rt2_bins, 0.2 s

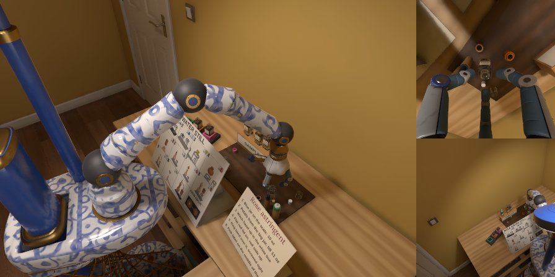R 622 -45 108, 1 0 -100, 87 49 1, 43, tips 0 -30 147, 26 15 147, -26 15 146. Base. Camera 217 -645 978, 19 71 -68, 96 -29 -4

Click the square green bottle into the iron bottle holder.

0 128 128 127 128 128 128 176 128 128 128 128 128 128 128 128 128 128 128 128
